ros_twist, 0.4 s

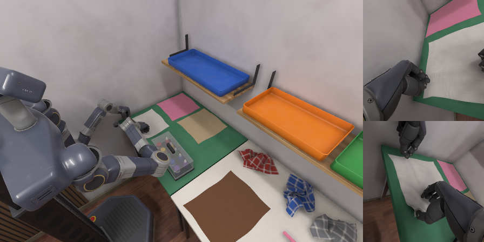R 465 104 15, 0 0 -100, 86 51 0, 41, tips 16 22 124, 21 74 125, 4 81 125, -12 75 121, -27 77 109. L 488 278 38, 0 0 -100, -95 -31 0, 0, tips 15 -48 120, 26 -51 126, 3 -48 124, -10 -41 61, -21 -40 55. Base. Camera 71 -682 915, 51 51 -69, 66 -74 -6

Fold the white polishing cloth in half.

right_twist: {linear: {x: 0.000, y: 0.000, z: 0.000}, angular: {x: 0.00, y: 0.00, z: 0.00}}
right_gripper: {position: 0.032}
right_thumb: {thumb_x: -0.001, thumb_y: 0.010, thumb_z: 0.001}
right_index: {index_x: 0.000, index_y: -0.011, index_z: -0.001}
right_middle: {middle_x: 0.000, middle_y: -0.011, middle_z: -0.001}
right_ring: {ring_x: 0.000, ring_y: -0.010, ring_z: 0.000}
right_little: {little_x: 0.000, little_y: -0.007, little_z: 0.000}
left_twist: {linear: {x: 0.000, y: 0.000, z: 0.000}, angular: {x: 0.00, y: 0.00, z: 0.00}}
left_gripper: {position: 0.000}
left_thumb: {thumb_x: 0.000, thumb_y: 0.000, thumb_z: 0.000}
left_index: {index_x: 0.000, index_y: 0.000, index_z: 0.000}
left_middle: {middle_x: 0.000, middle_y: 0.000, middle_z: 0.000}
left_ring: {ring_x: 0.000, ring_y: 0.000, ring_z: 0.000}
left_little: {little_x: 0.000, little_y: 0.000, little_z: 0.000}
cmd_vel: {linear: {x: 0.000, y: 0.000}, angular: {z: 0.000}}
